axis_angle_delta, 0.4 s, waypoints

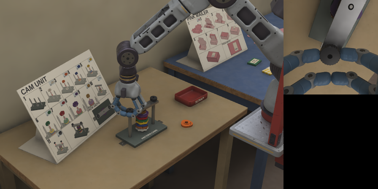R 679 458 905, 0 -1 -100, -90 -43 1, 24, tips 18 -21 131, 18 20 132, -18 7 126, -18 -7 126. Base. Camera -291 1374 1746, 61 -62 -49, -71 -70 1

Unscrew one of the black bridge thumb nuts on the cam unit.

position: 1.6 -0.1 -0.1; rotation: 0.00 0.00 -1.00 54.6; gripper: 3.5; thumb: 0.0 -0.6 -0.1; index: 0.0 0.7 -0.1; middle: 0.0 1.0 0.2; ring: 0.0 -1.0 0.2
